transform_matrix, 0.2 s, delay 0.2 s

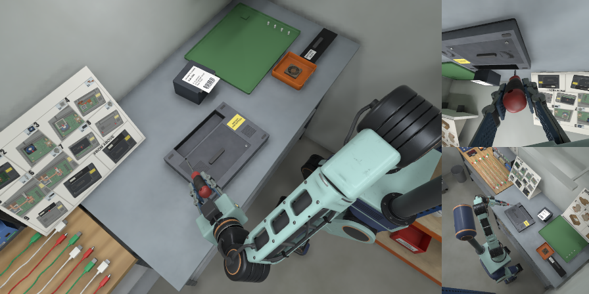R 375 405 149, 75 -37 -55, 21 92 -33, 31. Base. Camera 177 574 884, 27 -36 -89, -79 -61 0
matrix: -0.626 0.208 0.752 0.375 -0.136 0.920 -0.368 0.405 -0.768 -0.333 -0.547 0.149; gripper: 0.031
base: 0.000 0.000 0.000

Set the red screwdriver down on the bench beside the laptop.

matrix: -0.160 0.009 0.987 0.338 -0.120 0.992 -0.029 0.439 -0.980 -0.123 -0.157 0.079; gripper: 0.022
